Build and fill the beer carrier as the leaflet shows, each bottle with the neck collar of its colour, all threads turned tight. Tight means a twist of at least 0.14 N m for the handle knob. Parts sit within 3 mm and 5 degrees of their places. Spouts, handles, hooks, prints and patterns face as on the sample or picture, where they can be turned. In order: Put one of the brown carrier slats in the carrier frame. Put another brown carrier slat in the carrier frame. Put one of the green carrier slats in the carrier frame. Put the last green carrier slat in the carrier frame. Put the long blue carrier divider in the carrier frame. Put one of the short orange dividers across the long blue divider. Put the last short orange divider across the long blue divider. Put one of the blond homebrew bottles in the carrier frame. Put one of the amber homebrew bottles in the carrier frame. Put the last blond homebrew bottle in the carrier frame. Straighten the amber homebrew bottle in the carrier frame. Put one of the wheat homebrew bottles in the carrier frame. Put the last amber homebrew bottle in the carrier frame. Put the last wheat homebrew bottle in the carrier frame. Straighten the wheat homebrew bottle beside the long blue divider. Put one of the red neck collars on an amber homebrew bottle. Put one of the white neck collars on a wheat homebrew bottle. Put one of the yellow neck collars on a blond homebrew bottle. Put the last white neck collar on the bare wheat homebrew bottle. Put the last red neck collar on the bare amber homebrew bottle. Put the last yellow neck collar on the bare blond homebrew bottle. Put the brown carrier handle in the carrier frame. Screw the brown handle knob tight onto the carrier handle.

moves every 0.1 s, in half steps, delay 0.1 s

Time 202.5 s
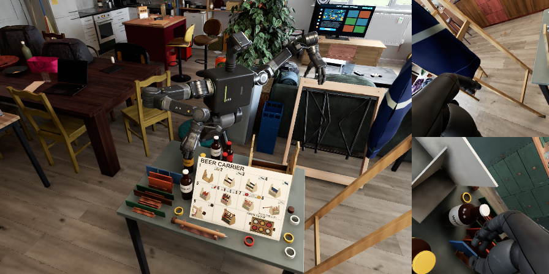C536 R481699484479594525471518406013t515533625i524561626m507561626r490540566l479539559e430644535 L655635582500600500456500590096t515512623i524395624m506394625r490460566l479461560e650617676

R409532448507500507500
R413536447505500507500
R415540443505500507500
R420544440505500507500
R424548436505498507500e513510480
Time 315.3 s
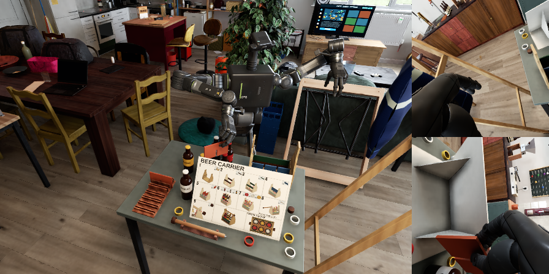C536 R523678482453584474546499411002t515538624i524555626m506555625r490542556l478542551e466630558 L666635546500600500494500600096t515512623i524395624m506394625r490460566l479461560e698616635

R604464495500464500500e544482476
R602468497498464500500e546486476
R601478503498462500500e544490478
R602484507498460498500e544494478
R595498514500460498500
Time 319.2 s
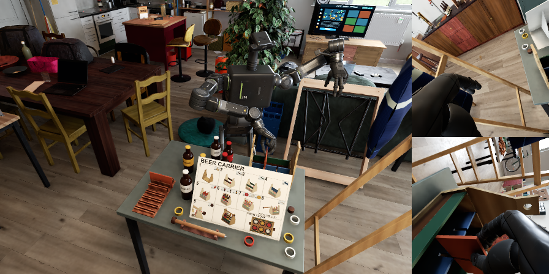C536 R585711506489583446597497476002t515538624i524555626m506555625r490542556l478542551e491648540 L666635546500600500494500600096t515512623i524395624m506394625r490460566l479461560e698616635

R496500501
hold
hold
hold
R500508500
R500520500
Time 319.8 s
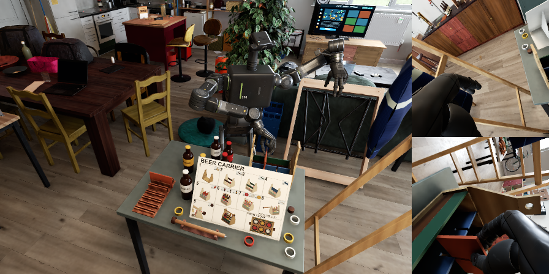C536 R585712506489583446597497476002t515538624i524555626m506555625r490542556l478542551e491649540 L666635546500600500494500600096t515512623i524395624m506394625r490460566l479461560e698616635

R498526502
R498526502
R498524500
R498522500
R498514500
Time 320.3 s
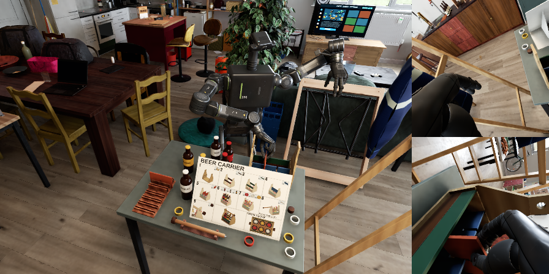C536 R585719506489583446597497476002t515538624i524555626m506555625r490542556l478542551e491654539 L666635546500600500494500600096t515512623i524395624m506394625r490460566l479461560e698616635

R498508500
R498504502
R500502502
hold
R500502498
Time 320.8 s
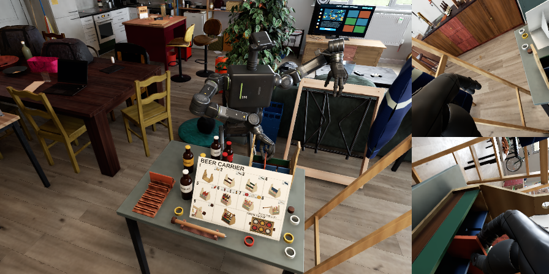C536 R585721507489583446597497476002t515538624i524555626m506555625r490542556l478542551e491656539 L666635546500600500494500600096t515512623i524395624m506394625r490460566l479461560e698616635

R498502498
R498502502
R496500501
hold
hold
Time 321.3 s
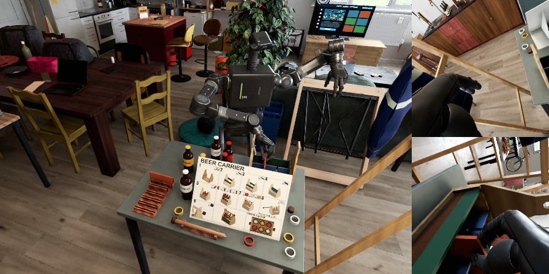C536 R585722506489583446597497476002t515538624i524555626m506555625r490542556l478542551e492657539 L666635546500600500494500600096t515512623i524395624m506394625r490460566l479461560e698616635

hold
R498510502
R498522502
R498532500500500498500t500509497r500501499l500500499
R500532500e502524500
R498528500e502518500
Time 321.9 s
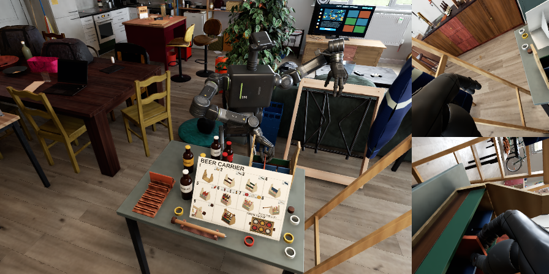C536 R585726506490583446597497476002t515538624i524555626m506555625r490542556l478542551e492660539 L666635546500600500494500600096t515512623i524395624m506394625r490460566l479461560e698616635

R498522502e502514500
R498512502e500508500
hold
R498500500
hold
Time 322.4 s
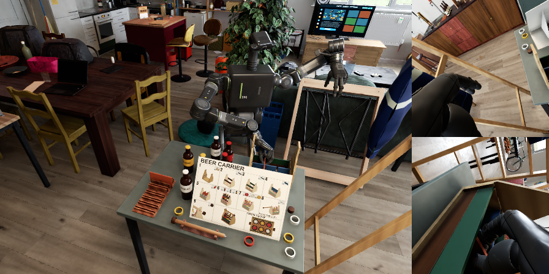C536 R585731506490583446597496476002t515538624i524554625m506555625r490543555l478542551e492663539 L666635546500600500494500600096t515512623i524395624m506394625r490460566l479461560e698616635

Rt501507498i499496499m500496498
Rt500502499i500499499m500499499
Rt500499500i500501500m500501500
Rt500499500
Rt500498500i500502500m500502500
Rt500498500i500503500m500503500
Rt500497500i500504500m500504500
Ri500504500m500504500r500498502l501499502
Rr500499504l500499503
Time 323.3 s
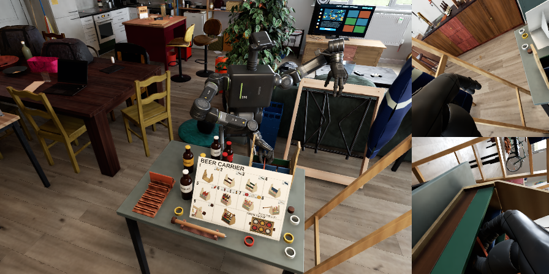C536 R585731506490583446597497476009t514534624i524558625m506558625r490543555l478542551e492663539 L666635546500600500494500600096t515512623i524395624m506394625r490460566l479461560e698616635

Rr500498507l501498506
R498494500l500500504
R498476500l501500502
R497454504r500500502l500500502
R492428515500508500500r500500502
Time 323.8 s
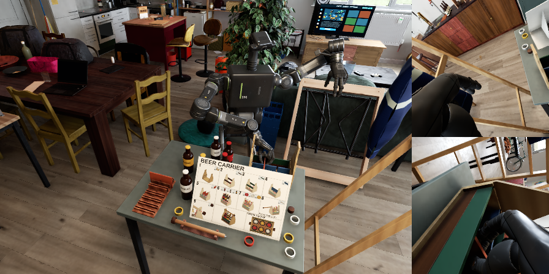C536 R585729506490583446597496476013t514533624i524561625m506561625r490540562l478540556e492662539 L666635546500600500494500600096t515512623i524395624m506394625r490460566l479461560e698616635

R482410528502518500500r500500502e492440503
R469410546504526501500r500500502l501500502e491438505
R453418560504530501500r500500502e484444510
R434432563504534503500e474454512
R418442551504536503500l500499501e465458519 Le500504500
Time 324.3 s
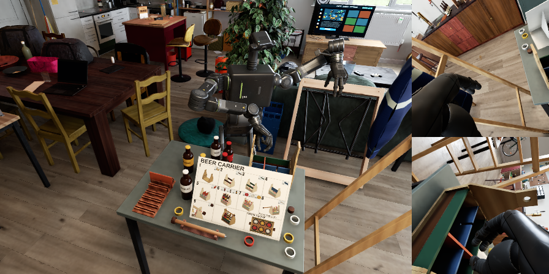C536 R579709516481584450592497461013t515533624i524561625m506561625r490540565l479540559e489649540 L666636546500600500494500600096t515512623i524395624m506394625r490460566l479461560e698616635

R403462530506536503500e450472527
R392466504506536503500e434480537
R387480484506534503500e421490545
R387488471504532501500e424498552
R390494464504530501500e427502554
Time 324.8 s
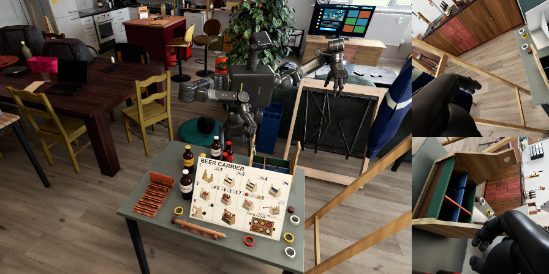C536 R553698522466586461575500434013t515533624i524561625m506561625r490540566l478539560e473642549 L666635546500600500494500600096t515512623i524395624m506394625r490460566l479461560e698616635

R390496462504530503500e431508555
R390498462504530503500e437510556
R388496463504530503500e441508558
R388496465504530503500e447508557
R388500467504530503500e454514554
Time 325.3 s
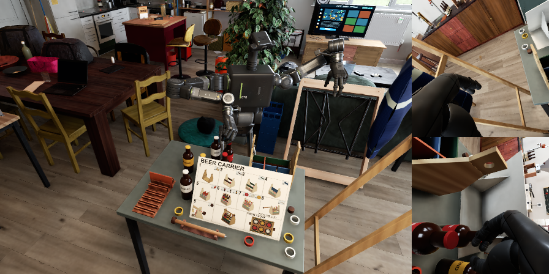C536 R524697513456586475555504417013t515533624i524561625m506561625r490540566l478539560e455644564 L666635546500600500494500600096t515512623i524395624m506394625r490460566l479461560e698616635

R388504465502530502500e465514547
R390506462502532502500e472514538
R393512456504532503500e482514526
R394520452504532503500e489508517
R399528447504532503500
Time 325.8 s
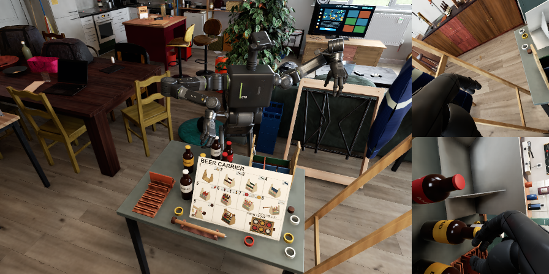C536 R495699504450586491529507405013t515533624i524561625m506561625r490540566l478539560e446647576 L666635546500600500494500600096t515512623i524395624m506394625r490460566l479461560e698616635

R403532443504534503500
R406538440504534503500
R408540438502536502500
R412540439502534502500
R412542439504532503500e528512460
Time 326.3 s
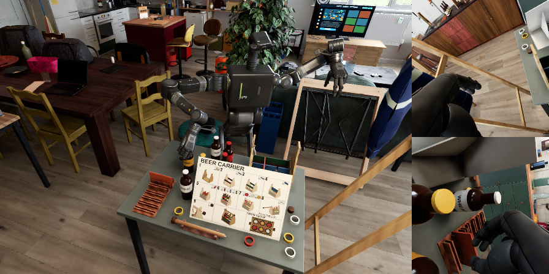C536 R469708490449585510499511401013t515533624i524561625m506561625r490540566l478539560e448650573 L666635546500600500494500600096t515512623i524395624m506394625r490460566l479461560e698616635

R418546441504532501500e535514455
R425548449502532502500e542516448
R449544464500524502500
R473536478500514502500
R491520491
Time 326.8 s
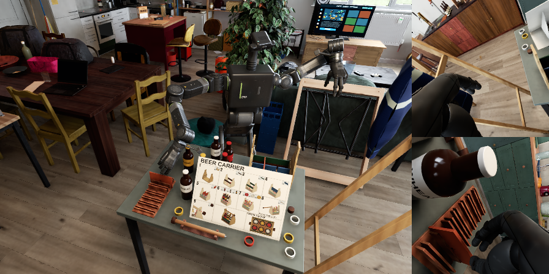C536 R449719478453584526472514405013t514533624i524561625m506561625r490540566l478539560e457654561 L666635546500600500494500600096t515512623i524395624m506394625r490460566l479461560e698616635

R498506498500502500500
hold
hold
R502498500
hold
R502498500
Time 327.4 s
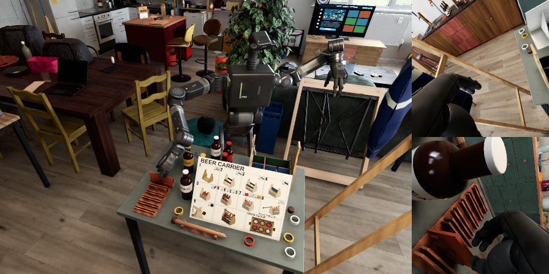C536 R447723477454584529468514406013t515533624i524561625m506561625r490540566l478539560e458656559 L666635546500600500494500600096t515512623i524395624m506394625r490460566l479461560e698616635

R504498501
hold
hold
hold
R500512502
R500524502498500502500
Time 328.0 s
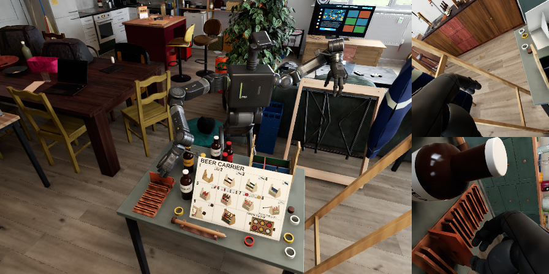C536 R448723477454584529468514406013t515533624i524561625m506561625r490540566l478539560e459656559 L666635546500600500494500600096t515512623i524395624m506394625r490460566l479461560e698616635

R500532502
R500530502
R500528502
R500520500
R502512500
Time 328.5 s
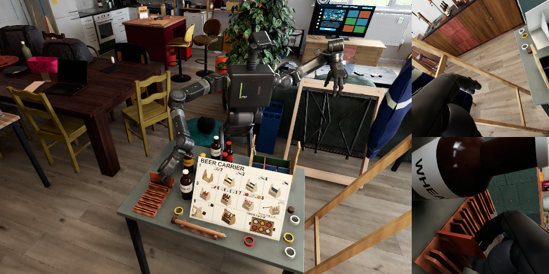C536 R447731477453584528468513406013t515533624i524561625m506561625r490540566l478539560e459659558 L666635546500600500494500600096t515512623i524395624m506394625r490460566l479461560e698616635

hold
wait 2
Rt500504500i500495500m500495500
hold
Rt500504500i500495500m500495500
Rt500504500i500494500m500495500
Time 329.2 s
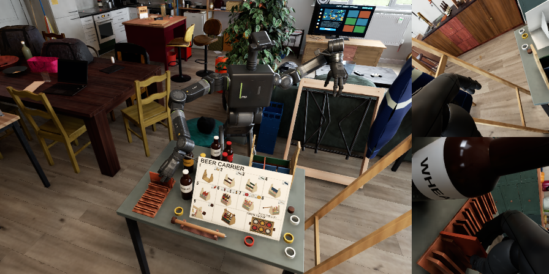C536 R448732477453584528468513406007t515535624i524558626m506558625r490540566l478539560e460660558 L666635546500600500494500600096t515512623i524395624m506394625r490460566l479461560e698616635

Rt501500500i500499500m500495500
Ri500498499m500497500
Rt501505498i499496498m500499498r500500499l501500499
Rt501511497i499494498m500498498r500500497l501500497
R500498502t501513496i498493498m499496497
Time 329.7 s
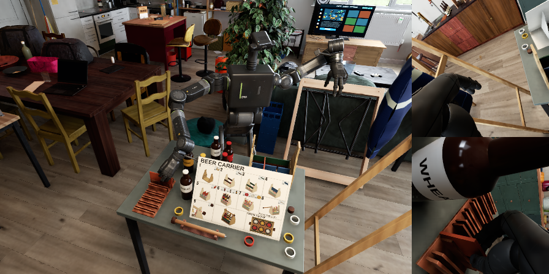C536 R448732477453584528468513406005t515535625i524556626m506554626r490540566l478539560e460660558 L666635546500600500494500600096t515512623i524395624m506394625r490460566l479461560e698616635

Rr500500497
Rr500500497l501501497
Rm500495498
Rr500500497
Rr500501497l500500498
R500490502
